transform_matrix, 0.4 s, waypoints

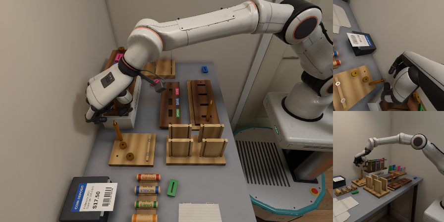R 847 256 147, 16 -15 -98, 82 57 5, 20, tips 24 38 155, 24 95 157, 9 62 105, -14 57 94, -31 56 85. Base. Camera 610 645 620, 9 -67 -73, -100 -9 -3
matrix: -0.545 0.823 0.157 0.847 0.811 0.566 -0.149 0.256 -0.212 0.046 -0.976 0.147; gripper: 0.020; thumb: 0.024 0.038 0.155; index: 0.024 0.095 0.157; middle: 0.009 0.062 0.105; ring: -0.014 0.057 0.094; little: -0.031 0.056 0.085
base: 0.000 0.000 0.000

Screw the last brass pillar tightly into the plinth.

matrix: -0.541 0.824 0.167 0.849 0.816 0.563 -0.134 0.256 -0.205 0.063 -0.977 0.141; thumb: 0.023 0.038 0.155; index: 0.024 0.095 0.156; middle: 0.008 0.061 0.105; ring: -0.014 0.058 0.093; little: -0.030 0.056 0.085
base: 0.001 0.000 0.000
